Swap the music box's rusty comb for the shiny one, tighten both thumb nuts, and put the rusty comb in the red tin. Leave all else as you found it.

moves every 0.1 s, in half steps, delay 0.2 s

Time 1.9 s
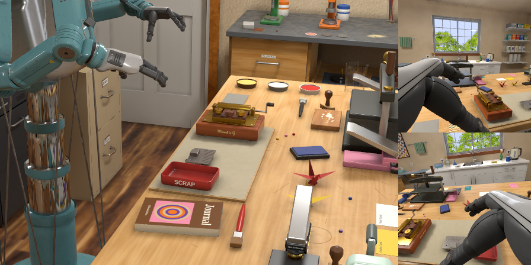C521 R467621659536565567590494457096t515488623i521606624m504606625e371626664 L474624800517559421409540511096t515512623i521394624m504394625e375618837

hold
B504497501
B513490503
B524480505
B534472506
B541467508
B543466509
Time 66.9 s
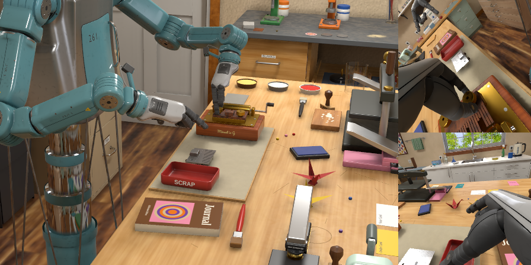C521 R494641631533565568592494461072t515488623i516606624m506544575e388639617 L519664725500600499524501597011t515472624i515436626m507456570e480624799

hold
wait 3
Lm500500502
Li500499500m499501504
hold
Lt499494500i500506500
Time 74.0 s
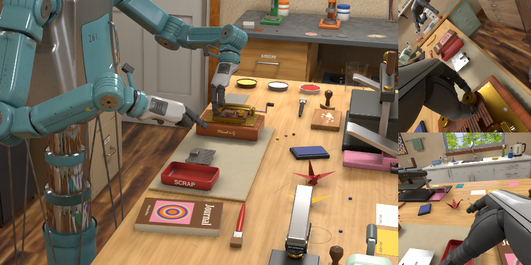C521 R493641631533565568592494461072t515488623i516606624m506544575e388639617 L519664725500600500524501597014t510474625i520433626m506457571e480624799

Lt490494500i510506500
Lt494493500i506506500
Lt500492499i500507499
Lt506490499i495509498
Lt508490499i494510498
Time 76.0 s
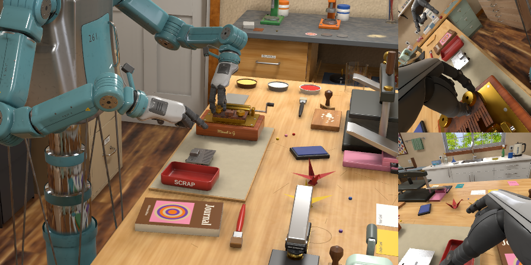C521 R493641631533565568592494461072t515488623i516606624m506544575e388639617 L519664725500600500524501597006t501469625i529439626m506457571e480624799

Lt513506500i488495500
Lt499500500i501500500
Lt500499500i499499500m500500501
Lt505501500i495498500m500500503
Lt508502499m500500503
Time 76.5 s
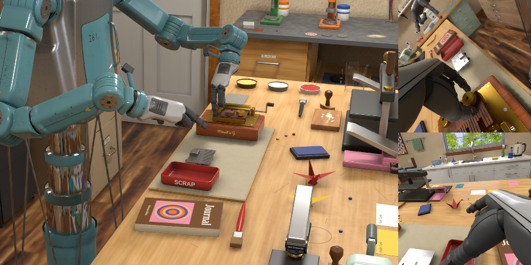C521 R493641631533565568592494461072t515488623i516606624m506544575e388639617 L519664725500600500524501597015t508474625i523433626m506457571e480624799

hold
Lt502502499i498499499
L500498500502500499500
Lt500496500i499505500
L500498500i499504500
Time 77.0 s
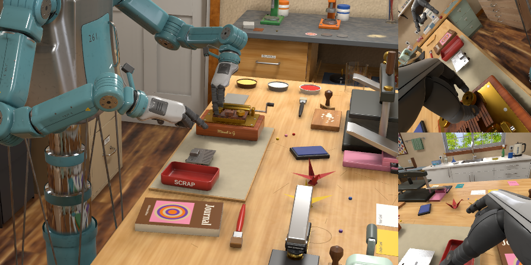C521 R493641631533565568592494461072t515488623i516606624m506544575e388639617 L519664725500600500524500597017t515476624i516430625m506457574e480624799

Li500504500
Lt500496500i500505500
Lt500501500i500503500
Lt501497499i501504499
Lt501493498i501507498m500500497
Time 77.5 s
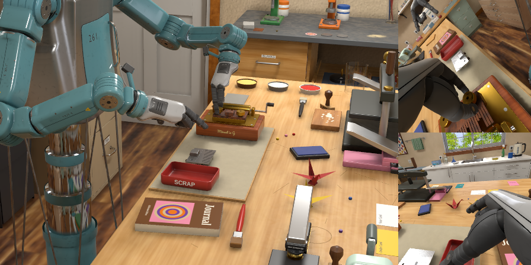C521 R493641631533565568592494461072t515488623i516606624m506544575e388639617 L519663725500600500524500597012t515472624i515434626m506457574e480624799

Lt501489497i501509497
L500498500m500500497
L500494500i502510498m500500497
L502492499m500500497
L502492499m500500497
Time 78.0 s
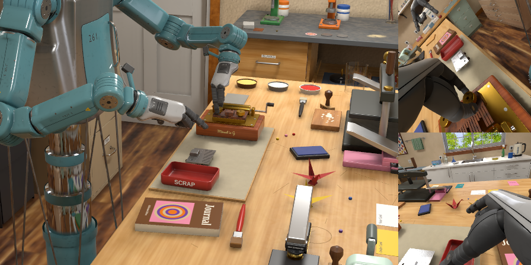C521 R493641631533565568592494461072t515488623i516606624m506544575e388639617 L519663725500600500524500597010t515471624i515436625m506456571e480623799

L500492500i501510497m500500497
L500490500
L500492500m500500497
L500496500
hold
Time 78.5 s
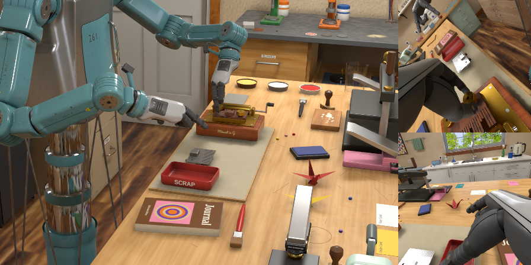C521 R493641631533565568592494461072t515488623i516606624m506544575e388639617 L519661725500600500524500597010t515471624i516436625m507456566e481623799

Li501509497m500499498
hold
L497498502
L485494506
L471494511
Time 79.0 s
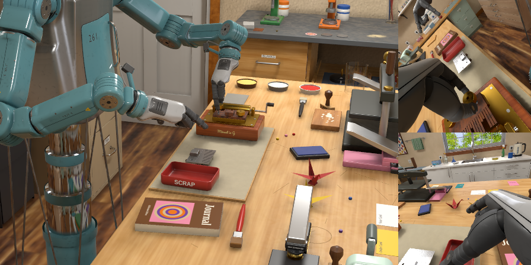C521 R493641631533565568592494461072t515488623i516606624m506544575e388639617 L519661725500600500524500597011t515471624i515436625m507455563e481623799

L462506515
L462522515
L478534511
L492538503
L500532500
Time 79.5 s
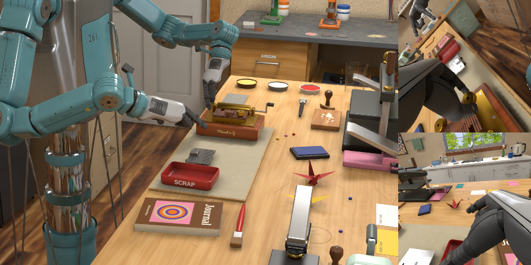C521 R493641631533565568592494461072t515488623i516606624m506544575e388639617 L511663728500600500524500597011t515471624i515436625m507455563e475625805

L500520500t500494499i501506499
L500508500t500499500i500501500
L500502500t500501500i500499500
Lt500501500i500499500
Lt500502500i500498500
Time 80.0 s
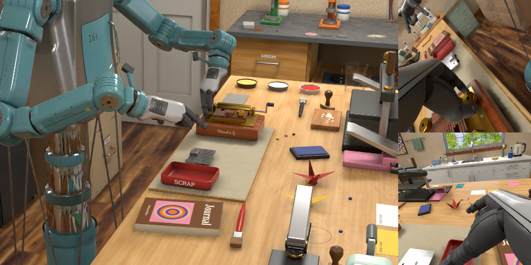C521 R493641631533565568592494461072t515488623i516606624m506544575e388639617 L511669728500600500524500597012t515472624i515435625m507455563e474626805

Lt500502500i500498500
Lt500503500i500497500
Li500497500m500501504
Lt500502500i500497500m500502507
Lt500502500m500502507
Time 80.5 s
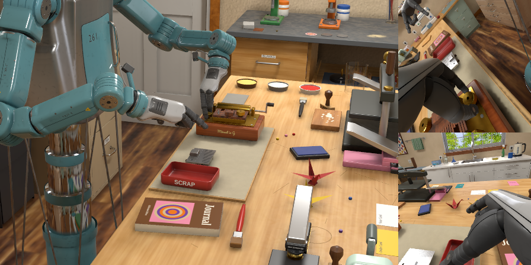C521 R493641631533565568592494461072t515488623i516606624m506544575e388639617 L511669729500600500524500597017t515475624i515431625m507455563e474626805

Lm500500506
Lm500500502
Lm500500502
Lm500500502
hold
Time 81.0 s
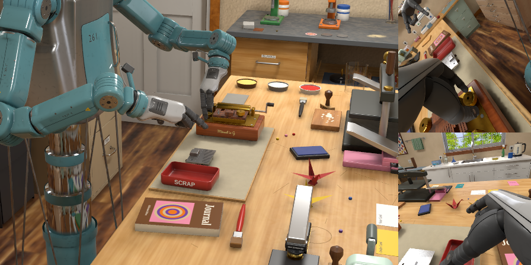C521 R493641631533565568592494461072t515488623i516606624m506544575e388639617 L511669729500600500524500597019t515477624i515429625m507457573e474626805

L500496500
L500480500m500499501
L504460499
L514444495
L532442489
L561466482
L584490476
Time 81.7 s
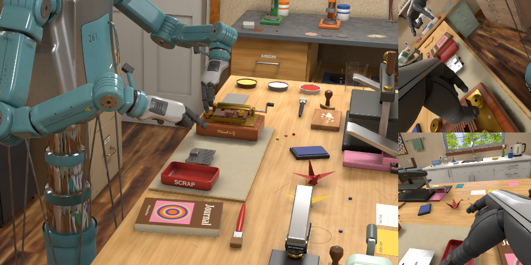C521 R493641631533565568592494461072t515488623i516606624m506544575e388639617 L513659728500600500524500597020t515477624i515429625m507457574e479623803

L584500473
L572502477
L553502484
L533502491
L515500497
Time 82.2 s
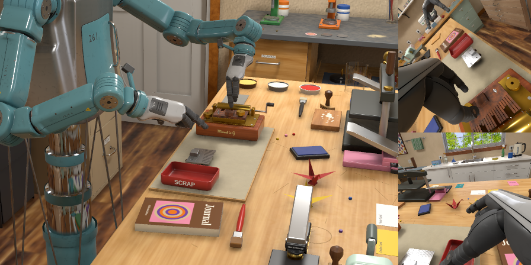C521 R494641631533565568592494461072t515488623i516606624m506544575e388639617 L532657722499600500524500597020t515477624i515429625m507457574e489617788

hold
hold
hold
L500516500t500501501
L500530500498498501500
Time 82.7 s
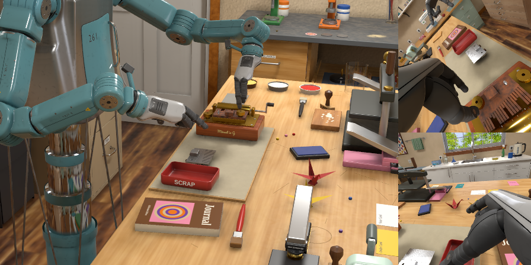C521 R493641631533565568592494461072t515488623i516606624m506544575e388639617 L535657721500600500524500597020t515477624i515429625m507457574e490616787

L500534500t500501500
L500530500500500500500
L500518500
hold
hold
